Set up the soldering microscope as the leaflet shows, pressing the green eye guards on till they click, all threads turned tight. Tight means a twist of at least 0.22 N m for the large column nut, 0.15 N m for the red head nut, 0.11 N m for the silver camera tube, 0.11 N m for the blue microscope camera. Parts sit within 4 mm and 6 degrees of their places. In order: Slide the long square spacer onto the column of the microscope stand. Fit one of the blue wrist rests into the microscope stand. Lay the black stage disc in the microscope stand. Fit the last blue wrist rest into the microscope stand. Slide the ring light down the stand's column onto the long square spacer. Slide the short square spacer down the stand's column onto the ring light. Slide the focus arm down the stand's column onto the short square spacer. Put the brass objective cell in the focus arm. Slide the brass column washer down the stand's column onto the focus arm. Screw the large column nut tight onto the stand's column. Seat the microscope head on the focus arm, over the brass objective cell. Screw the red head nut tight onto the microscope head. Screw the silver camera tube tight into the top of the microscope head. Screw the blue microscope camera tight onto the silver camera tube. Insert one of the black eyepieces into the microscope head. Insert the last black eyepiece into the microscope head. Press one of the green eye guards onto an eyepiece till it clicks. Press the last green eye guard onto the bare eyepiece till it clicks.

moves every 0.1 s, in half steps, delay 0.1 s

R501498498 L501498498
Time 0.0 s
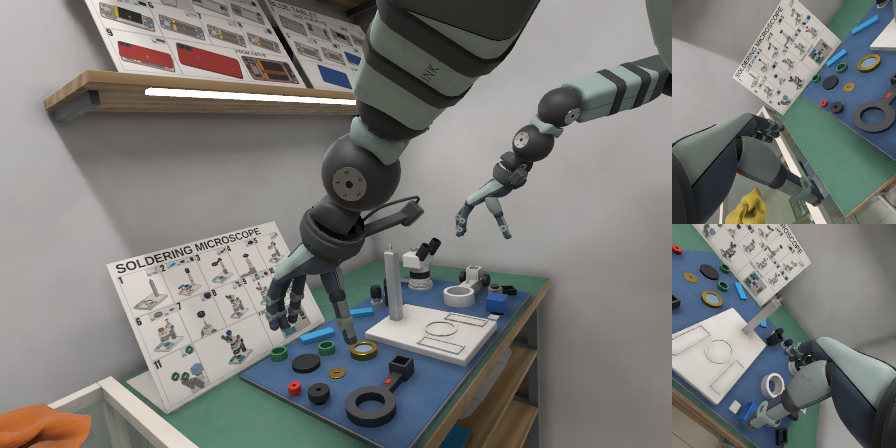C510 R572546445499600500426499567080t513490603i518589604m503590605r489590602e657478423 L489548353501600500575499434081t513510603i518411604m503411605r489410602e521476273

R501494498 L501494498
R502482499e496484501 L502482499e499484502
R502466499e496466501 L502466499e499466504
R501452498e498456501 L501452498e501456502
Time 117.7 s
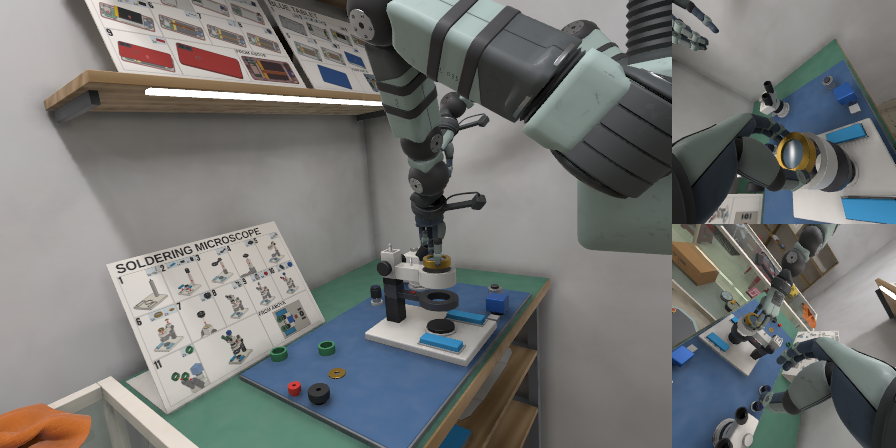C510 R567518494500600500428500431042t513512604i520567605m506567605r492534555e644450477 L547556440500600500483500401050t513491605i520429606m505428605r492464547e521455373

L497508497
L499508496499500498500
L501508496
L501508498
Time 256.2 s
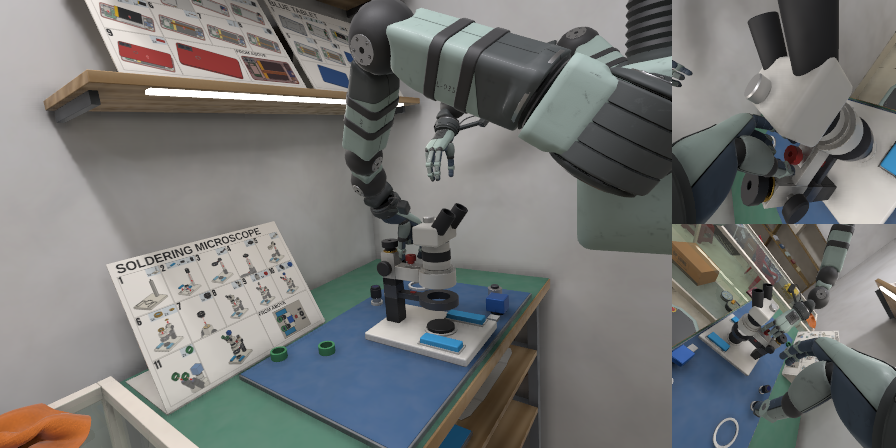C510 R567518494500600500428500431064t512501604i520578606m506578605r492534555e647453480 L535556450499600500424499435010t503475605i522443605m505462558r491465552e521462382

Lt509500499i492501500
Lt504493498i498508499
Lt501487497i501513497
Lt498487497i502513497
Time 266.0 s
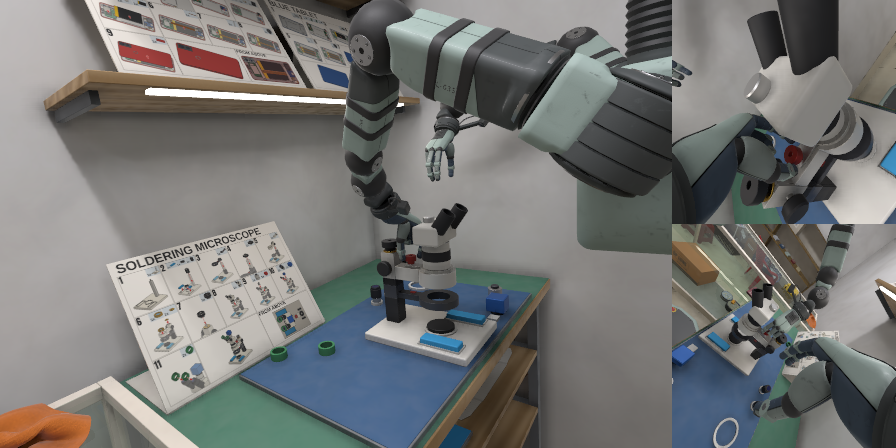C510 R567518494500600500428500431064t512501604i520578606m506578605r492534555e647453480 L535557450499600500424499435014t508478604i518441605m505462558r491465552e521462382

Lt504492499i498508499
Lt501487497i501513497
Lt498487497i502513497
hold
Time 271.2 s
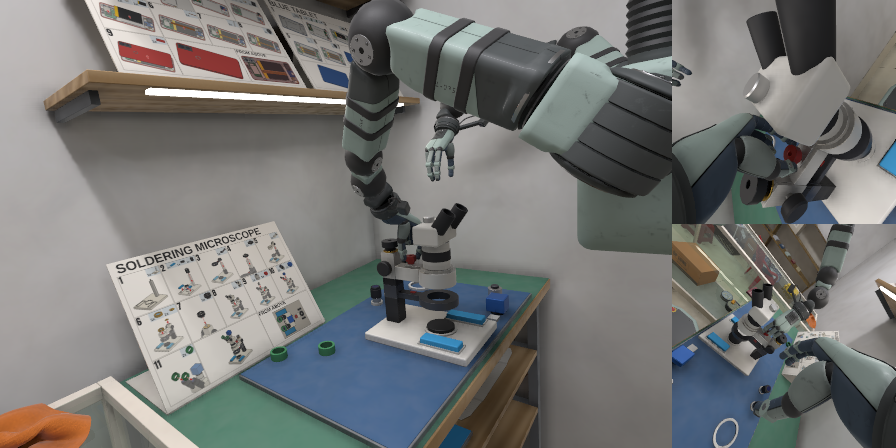C510 R567518494500600500428500431064t512501604i520578606m506578605r492534555e646453480 L535557450499600499424499435004t503472605i523449605m505462558r491465552e521462382

Lt495501499i504498500
Lt499503499i501496500
Lt505506500i495494500
Lt512507500i489493500
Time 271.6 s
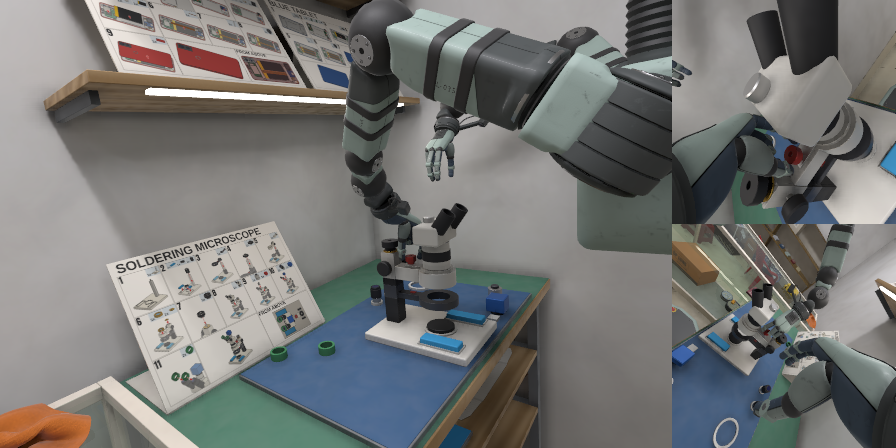C510 R567518494500600500428500431064t512501604i520578606m506578605r492534555e647453480 L535557450499600500424499435006t499473604i526446605m505462558r491465552e521462382

Lt514505500i487495500
Lt511501500i492500500
Lt506494499i497507499
Lt502488498i501513498
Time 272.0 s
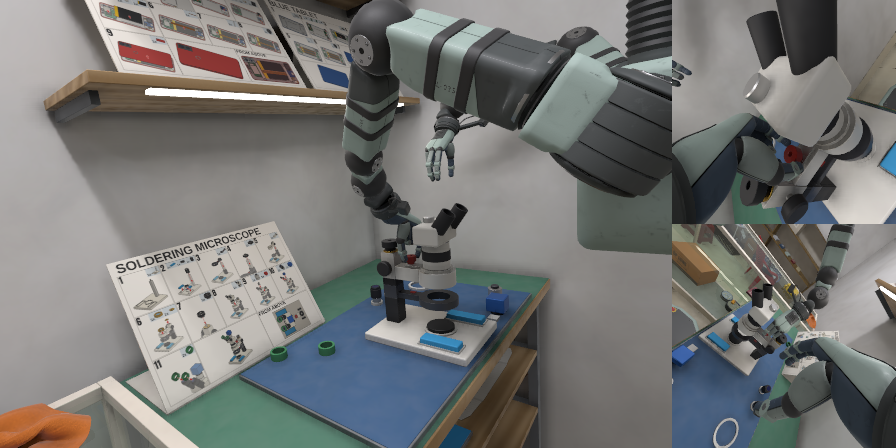C510 R567518494500600500428500431064t512501604i520578606m506578605r492534555e647453480 L535557450499600500424499435014t513478605i513441605m505462558r491465552e521462382

Lt500486497i501513497
Lt498488497
Lt497488497i502511497
Lt497487496i503512496
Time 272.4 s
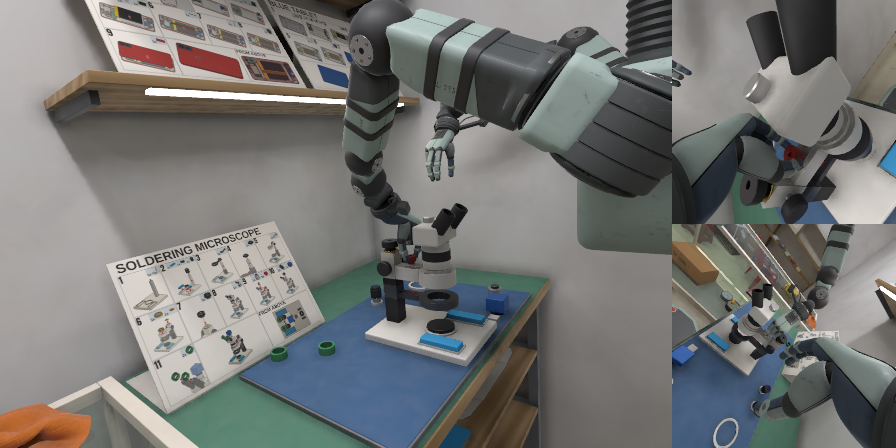C510 R567518494500600500428500431064t512501604i520578606m506578605r492534555e647453480 L535557450499600499424499435009t512475605i513445605m505462558r491465552e521462382

Lt497487496i504512496
Lt497486496i504513496
Lt498485497i504513497
Lt498484497
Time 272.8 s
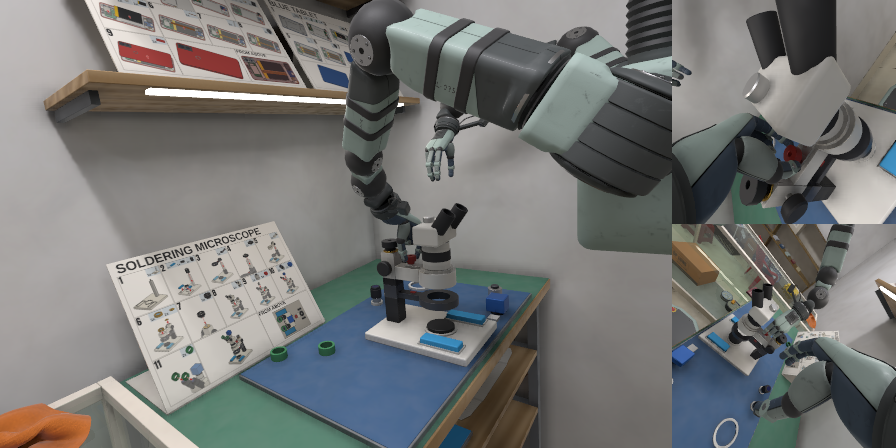C510 R567518494500600500428500431064t512501604i520578606m506578605r492534555e646453480 L535557450499600500424499435007t506474605i520447605m505462558r491465552e521462382

Li501513496
Lt502484497i499513496
Lt496498500i503500500
Lt495501500i504497500
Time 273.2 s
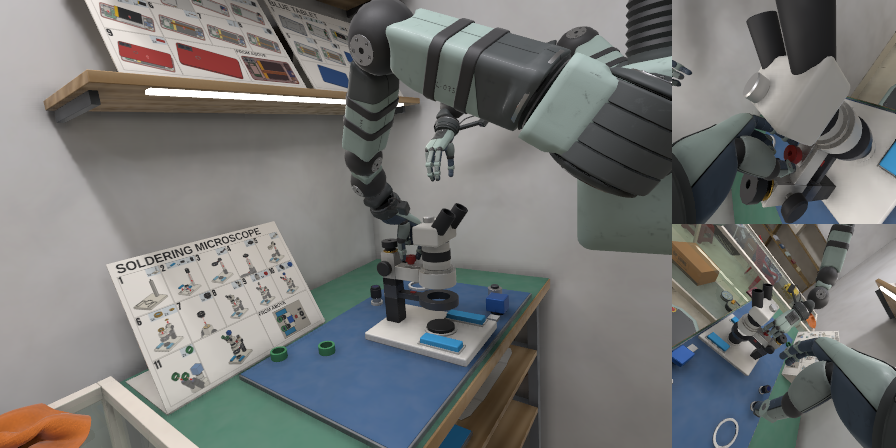C510 R567518494500600500428500431064t512501604i520578606m506578605r492534555e646453480 L535557450499600500424499435004t500472605i524449605m505462558r491465552e521462382

Lt497502500i503496500
Lt503504500i498494500
Lt509506500i491493500
Lt514506500i487494500
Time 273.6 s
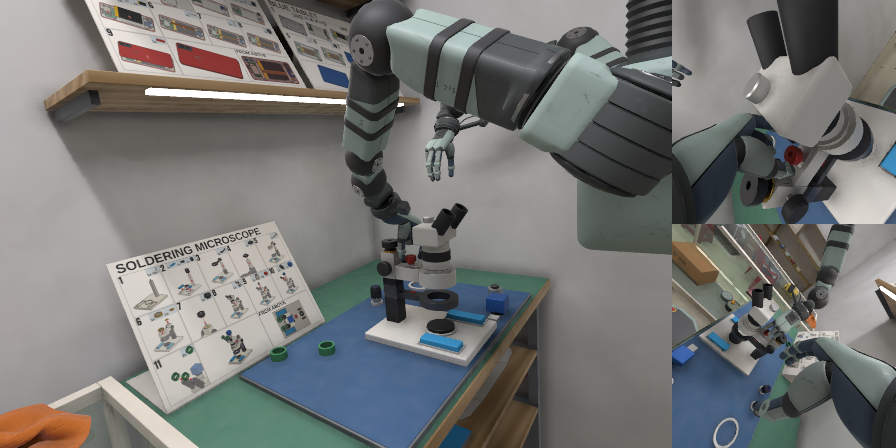C510 R567518494500600500428500431064t512501604i520578606m506578605r492534555e647453480 L535557450499600500424499435012t504477605i520442605m505462558r491465552e521462382

Lt512503500i489498500
Lt508497499i495504500
Lt503490497i500511498
Lt501486497i502514497
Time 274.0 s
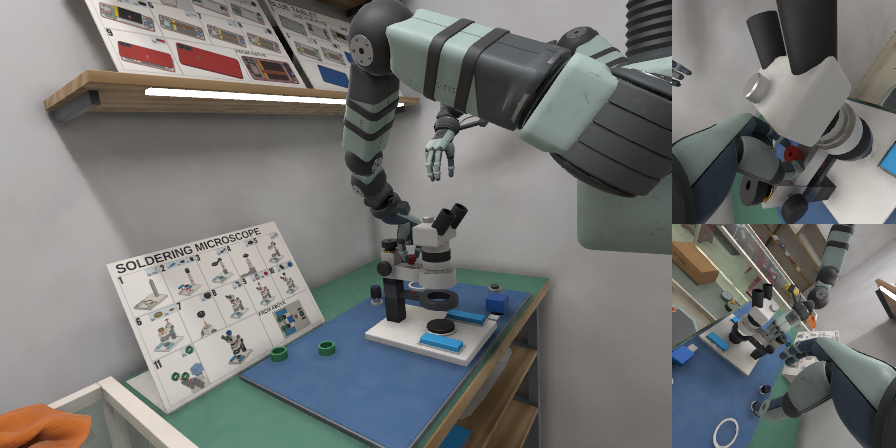C510 R567518494500600500428500431064t512501604i520578606m506578605r492534555e647453480 L535557450499600499424499435010t514476604i513445605m505462558r491465552e521462382

Lt498487497i502512497
hold
Lt498488497i502512497
Lt497487496
Lt497486497i503512496
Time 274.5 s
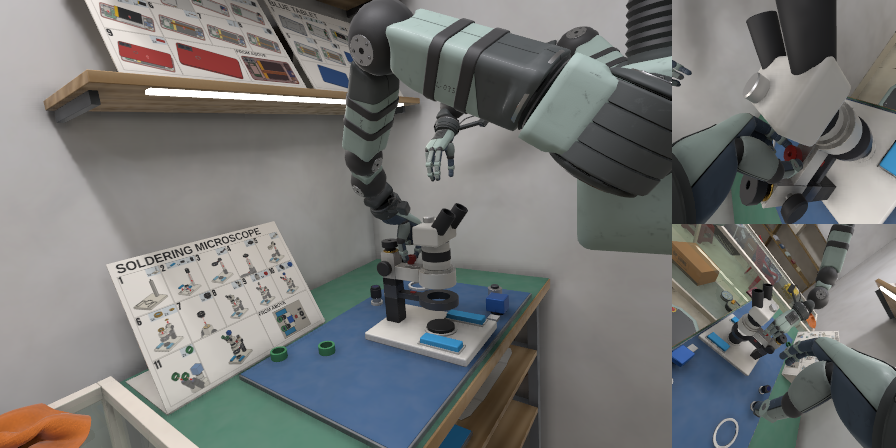C510 R567518494500600500428500431064t512501604i520578606m506578605r492534555e647453480 L535557450499600499424499435009t511475604i515445605m505462558r491465552e521462382

Lt497485497i504513496
Lt498484497
Li502513496
Lt501484497i500513496
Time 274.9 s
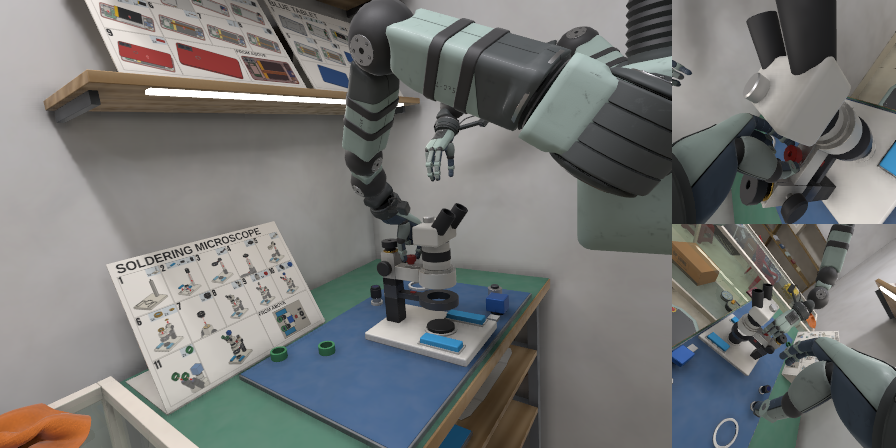C510 R567518494500600500428500431064t512501604i520578606m506578605r492534555e647453480 L535557450499600499424499435006t505474605i520447605m505462558r491465552e521462382

Lt496496500i503502500
Lt495499500i504498500
Lt496501499
Lt500503499i500495500
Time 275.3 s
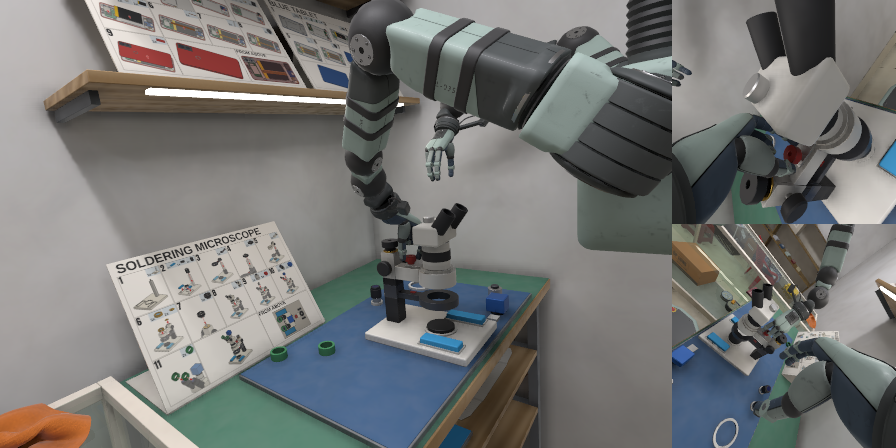C510 R567518494500600500428500431064t512501604i520578606m506578605r492534555e646453480 L535557450499600500424499435005t499473605i526448605m505462558r491465552e521462382

Lt507506500i494493500
L501500496t512507500i488493500
Lt514505500i488496500
Lt509499499i492501500
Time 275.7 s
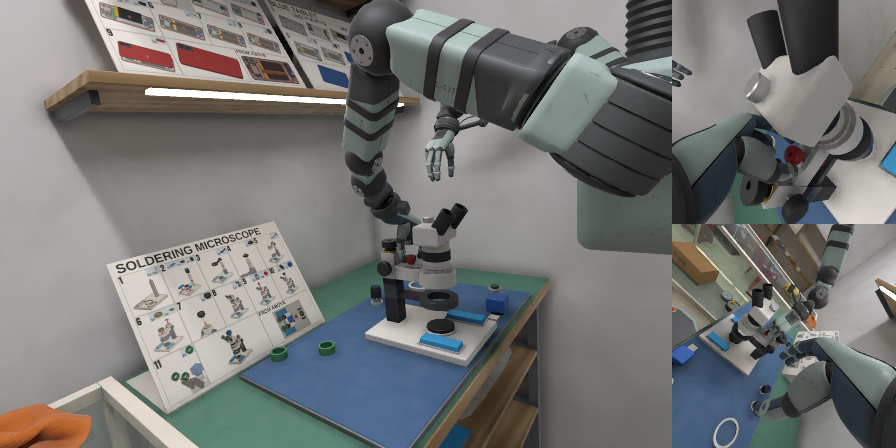C510 R567518494500600500428500431064t512501604i520578606m506578605r492534555e647453480 L535557450499600500424499435014t508478605i518441605m505462558r491465552e521462382

Lt504492499i497508499
Lt501487498i501514498
Lt498487497i502513497
Li502512497
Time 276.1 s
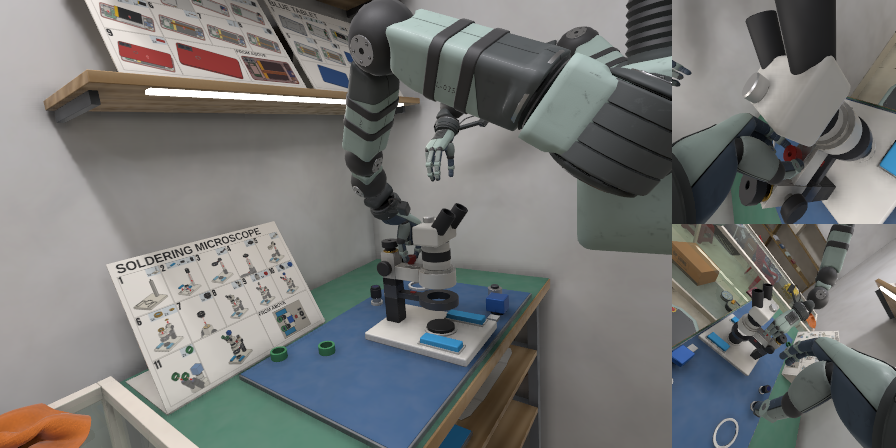C510 R567518494500600500428500431064t512501604i520578606m506578605r492534555e647453480 L535557450499600499424499435010t514476604i513445605m505462558r491465552e521462382

Lt497488497
Lt497487496i503512496
Lt497486496i504513496
Lt496485496i504513496
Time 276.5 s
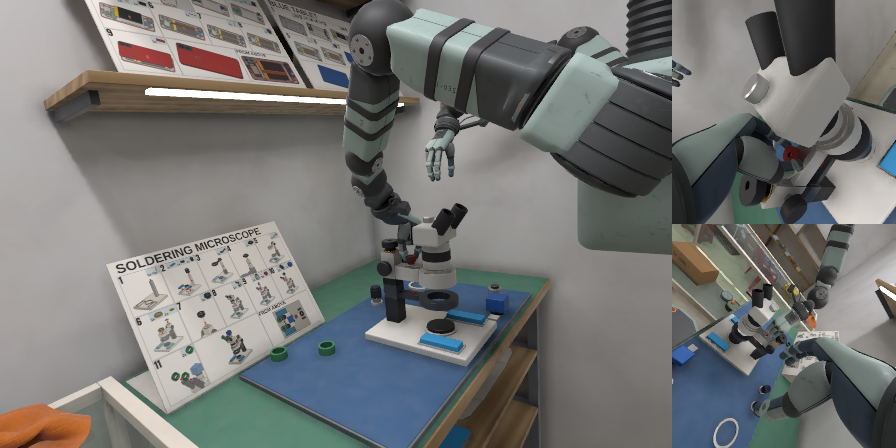C510 R567518494500600500428500431064t512501604i520578606m506578605r492534555e646453480 L535557449499600499424499435009t511476604i515445605m505462558r491465552e521462382

Lt497484497i503513496
Li502513496
Lt500484497i501513496
Lt496496500i504503500
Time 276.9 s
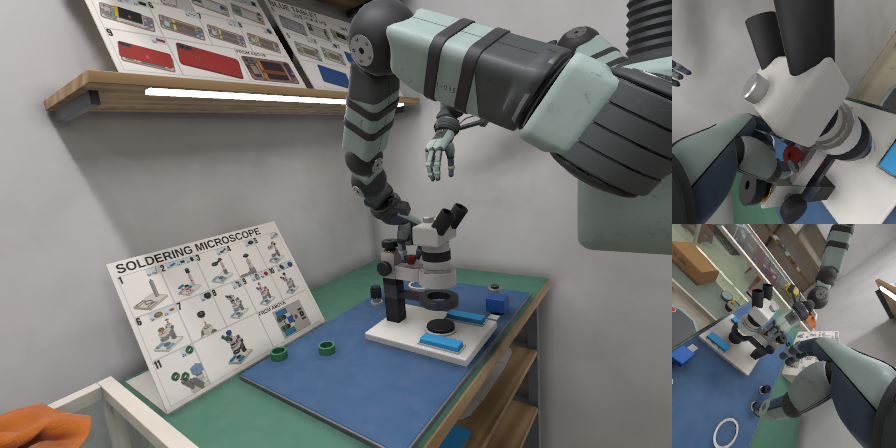C510 R567518494500600500428500431064t512501604i520578606m506578605r492534555e646453480 L535557449499600499424499435005t504473605i522448605m505462558r491465552e521462382

Lt495498499i504500500
Lt495500499i504498500
Lt497501500i501497500
Lt503505500i496494500
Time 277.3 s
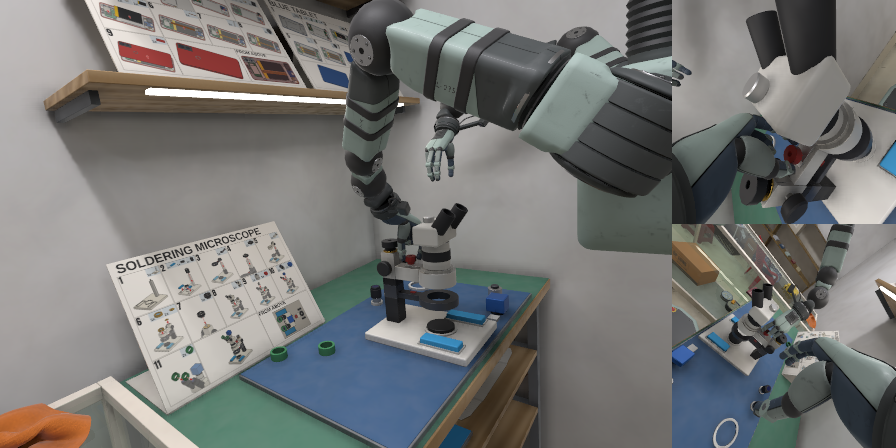C510 R567518494500600500428500431064t512501604i520578606m506578605r492534555e646453480 L535557450499600500424499435006t498473604i527447605m505462558r491465552e521462382

Lt511507500i490493500
Lt515506500i487495500
Lt511502499i490499500
Lt506495499i496505499
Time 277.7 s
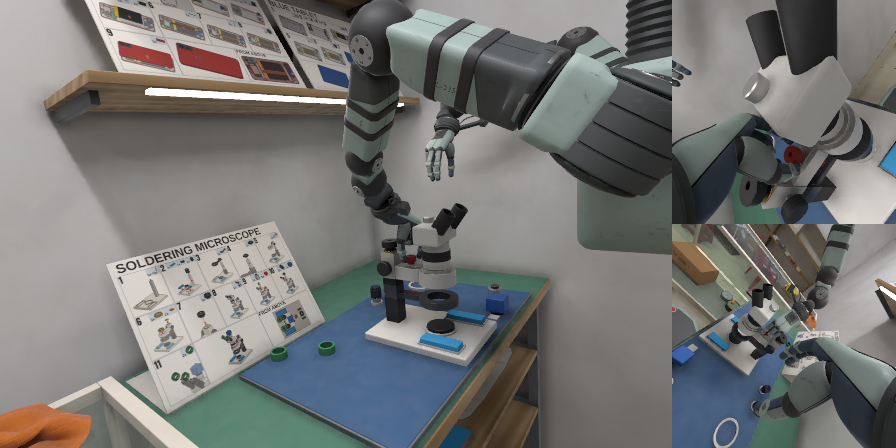C510 R567518494500600500428500431064t512501604i520578606m506578605r492534555e647453480 L535557450499600500424499435015t512479604i514441605m505462558r491465552e521462382

Lt502489498i500511498
Lt501486497i502514497
Lt498488497
Lt497488497i502512497
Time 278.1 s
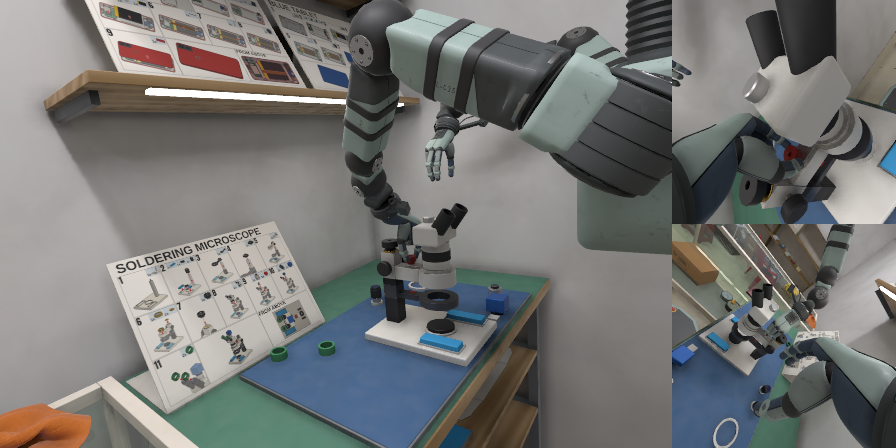C510 R567518494500600500428500431064t512501604i520578606m506578605r492534555e647453480 L535557450499600499424499435009t514475604i513445605m505462558r491465552e521462382

Li503512497
Lt497487497
Lt497486497i504513496
Lt497485497
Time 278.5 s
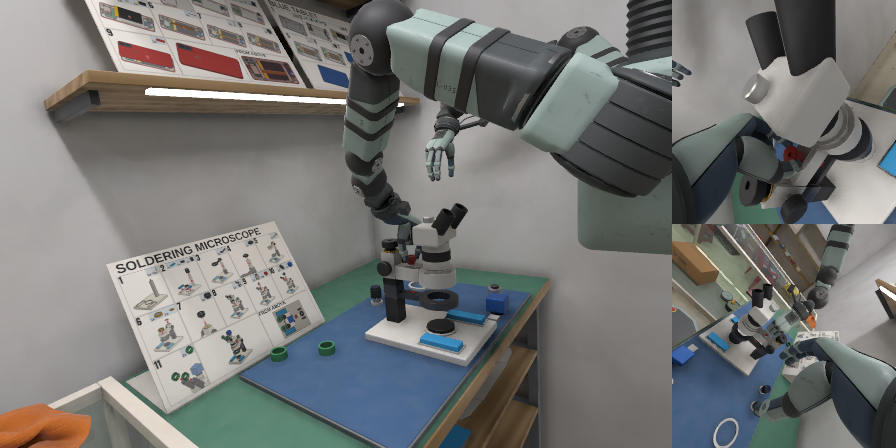C510 R567518494500600500428500431064t512501604i520578606m506578605r492534555e646453480 L535557449499600499424499435008t509475605i518446605m505462558r491465552e521462382

Lt497484497i502513496
Lt499484497i501514496
Lt501484497
Lt496498500i503501500
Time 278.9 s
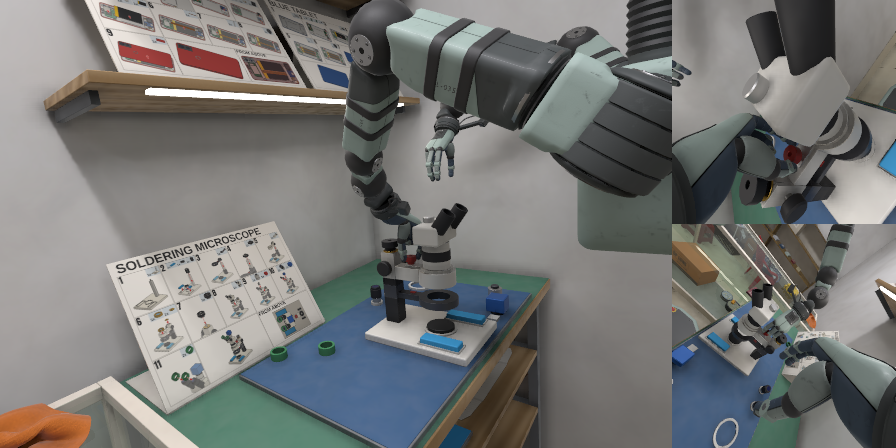C510 R567518494500600500428500431064t512501604i520578606m506578605r492534555e646453480 L535557449499600499424499435003t502471605i523450605m505462558r491465552e521462382

Lt496501500i504497500
hold
Lt501504499i499495500
Lt508507499i492493500
